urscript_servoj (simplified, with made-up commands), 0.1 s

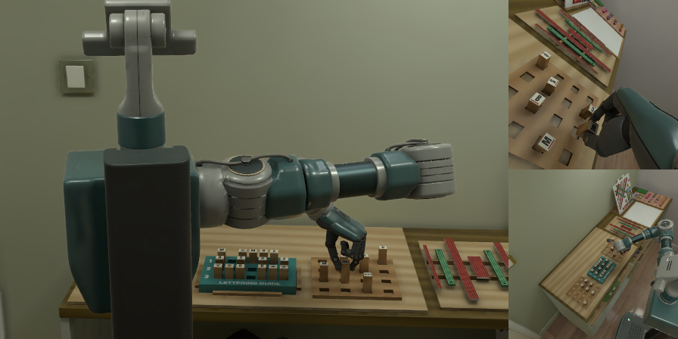R joints 104 84 -122 121 -122 104 -38, 358 -438 78, 0 -1 -100, -22 -97 1, 5, tips 15 32 124, 16 60 125, 6 44 69, -9 40 60, -21 39 54. Torso joints 663. Base. Camera -1240 44 830, 94 -17 -31, -17 -98 0
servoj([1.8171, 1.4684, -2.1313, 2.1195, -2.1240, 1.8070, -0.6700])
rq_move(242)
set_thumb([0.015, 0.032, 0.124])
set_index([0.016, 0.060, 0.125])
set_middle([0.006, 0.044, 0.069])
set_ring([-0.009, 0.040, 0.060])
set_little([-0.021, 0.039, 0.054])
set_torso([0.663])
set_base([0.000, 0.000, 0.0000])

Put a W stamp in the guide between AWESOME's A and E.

servoj([1.8462, 1.3789, -2.0556, 2.0632, -1.9272, 1.9418, -0.4937])
rq_move(255)
set_thumb([0.016, 0.047, 0.119])
set_index([0.018, 0.046, 0.120])
set_middle([0.006, 0.044, 0.066])
set_ring([-0.010, 0.041, 0.058])
set_little([-0.021, 0.040, 0.053])
set_base([0.000, 0.000, 0.0001])
